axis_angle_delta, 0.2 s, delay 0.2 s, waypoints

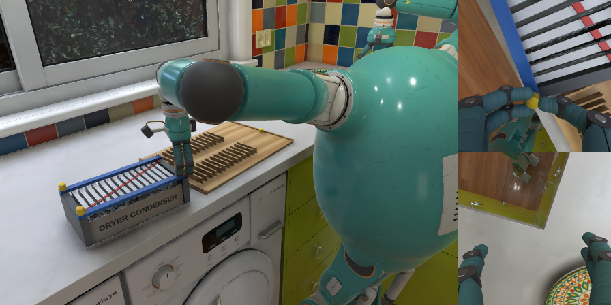R 311 -348 200, 1 1 -100, 84 54 1, 126, tips 0 -75 146, 12 74 147, -12 74 147. L 203 476 94, -7 3 -100, 96 -26 -8, 6, tips 0 12 128, 12 -11 130, -12 -10 130. Base. Camera -514 767 525, 77 -46 -45, -52 -85 -3

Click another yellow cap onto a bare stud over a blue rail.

right position: 0.0 0.1 0.2; rotation: 0.16 -0.62 0.77 0.1
left position: 0.0 0.0 0.3; rotation: -0.43 -0.88 -0.20 0.1; gripper: 0.0; thumb: 0.0 -1.3 -0.8; index: 0.0 1.4 -0.7; middle: 0.0 1.2 -0.7
base: 0.0 0.0 0.0
